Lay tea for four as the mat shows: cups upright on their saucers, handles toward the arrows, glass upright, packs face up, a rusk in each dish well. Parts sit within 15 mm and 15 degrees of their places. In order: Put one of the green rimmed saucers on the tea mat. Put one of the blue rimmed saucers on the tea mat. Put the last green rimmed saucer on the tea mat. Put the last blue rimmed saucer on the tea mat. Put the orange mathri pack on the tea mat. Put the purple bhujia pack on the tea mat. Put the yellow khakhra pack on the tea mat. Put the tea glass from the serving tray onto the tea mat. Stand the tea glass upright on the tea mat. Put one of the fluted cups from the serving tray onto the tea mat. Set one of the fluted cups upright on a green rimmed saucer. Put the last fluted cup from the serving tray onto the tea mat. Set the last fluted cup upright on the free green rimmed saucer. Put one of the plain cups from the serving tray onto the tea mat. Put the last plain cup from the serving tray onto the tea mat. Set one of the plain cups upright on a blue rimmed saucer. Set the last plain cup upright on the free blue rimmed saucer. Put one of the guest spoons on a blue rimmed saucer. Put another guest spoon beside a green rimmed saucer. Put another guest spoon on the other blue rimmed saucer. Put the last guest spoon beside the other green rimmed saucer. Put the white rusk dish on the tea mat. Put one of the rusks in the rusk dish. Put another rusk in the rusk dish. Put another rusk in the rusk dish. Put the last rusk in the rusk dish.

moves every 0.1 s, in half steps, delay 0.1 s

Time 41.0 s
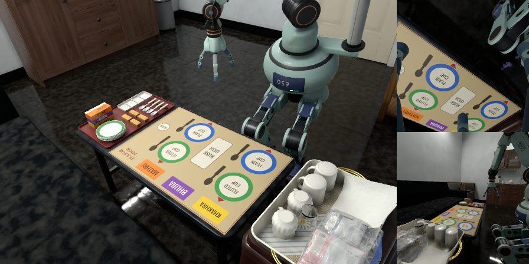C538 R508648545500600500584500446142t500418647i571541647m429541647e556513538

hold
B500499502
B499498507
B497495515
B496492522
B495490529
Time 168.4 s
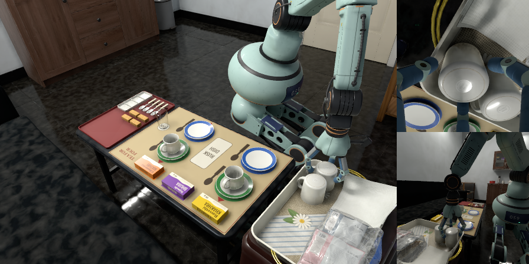C538 R588678417500600500439500421064t500461647i534520646m465520647e597543467

Rt500503499i497498499m504498499
Rt500508497i489493497m512493496
Rt500514494i480488492m520488492
Rt500517494i479488492m521487492
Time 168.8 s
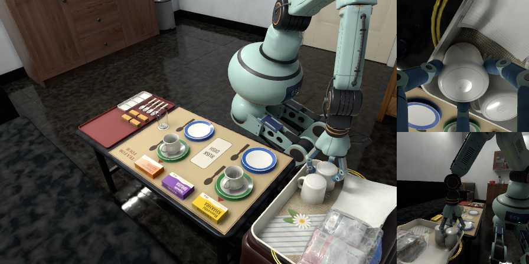C538 R588678417500600500439500421058t500464646i532519646m467519646e597543467

R500500500
Rt500516495
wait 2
R500474500
R498444500
R493414505502496502500
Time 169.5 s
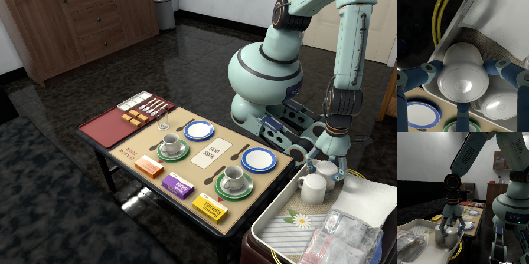C538 R587672417500600500439500421058t500464646i532519646m467519646e597539470

R484402513507490507500
R453424531517472517500
R422462551529454525500
R408494560539446525500
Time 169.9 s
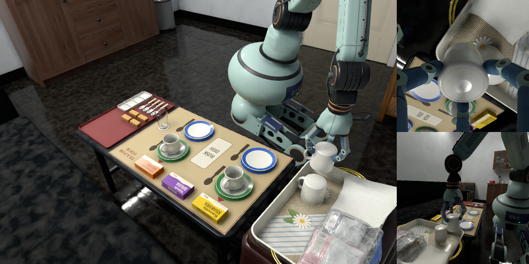C538 R577656424488599511456505410058t500464646i532519646m467519646e595531477

R404514561543444524500
R402524561547446524500
R404528565551448521500
R406530563554450516500
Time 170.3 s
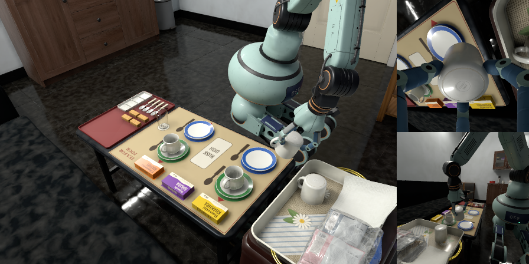C538 R555660439464587534492533406058t500464646i532519646m467519646e592537471

R406534563558452514500
R406540563561456511500
R406546563563458509500
R408548562564462506500
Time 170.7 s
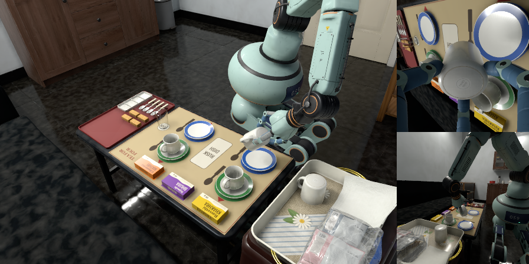C538 R537666451446567550515567427058t500464646i531520646m469520646e587551461

R408550562568466505500i482486493m518486493
R408554562570472503500
R411558559567476500500
R433566545551484501500
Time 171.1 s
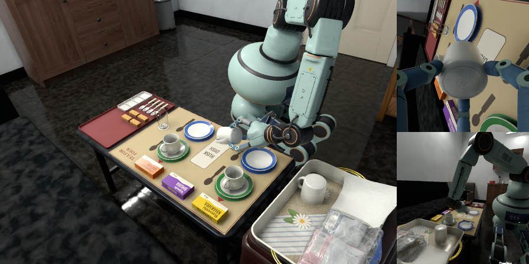C538 R516676465432537563526593473058t500464646i531520646m469520646e577575452

R462572527531490500500
R482562514514496499500
R495540505504498501500i483485493m517486493
R500520502
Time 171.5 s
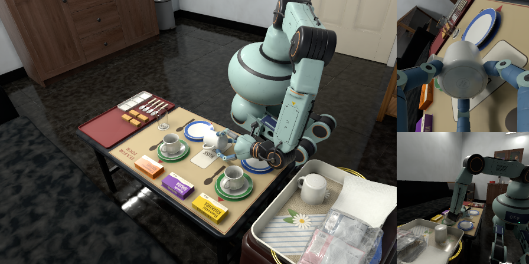C538 R508689470428524565527596494058t500463646i531520646m469520646e573592450

R500508500
hold
hold
Rt500513497i487489496m512489496
Rt500504499i495496499m504496499
